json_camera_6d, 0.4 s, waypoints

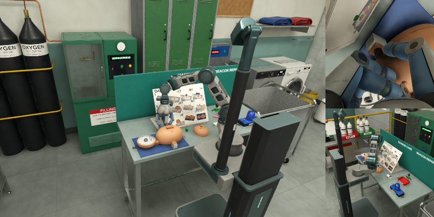R 13 121 1405, 0 97 26, 24 25 -94, 0, tips 0 20 129, 22 0 158, 0 -19 97, -22 0 157. Base. Camera 836, 5 -88 -47
{"arm": {"position": [0.013, 0.121, 1.405], "rotation": [0.971, -0.062, 0.229, 0.238, 0.249, -0.939], "gripper": 0.000, "thumb": [0.000, 0.020, 0.129], "index": [0.022, 0.000, 0.158], "middle": [0.000, -0.019, 0.097], "ring": [-0.022, 0.000, 0.157]}, "base": [0.000, 0.000, 0.000]}

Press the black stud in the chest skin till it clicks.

{"arm": {"position": [0.014, 0.111, 1.401], "rotation": [0.972, -0.062, 0.228, 0.237, 0.249, -0.939], "gripper": 0.000, "thumb": [0.000, 0.029, 0.120], "index": [0.022, 0.000, 0.158], "middle": [0.000, -0.023, 0.099], "ring": [-0.022, 0.000, 0.158]}, "base": [0.000, 0.000, 0.000]}
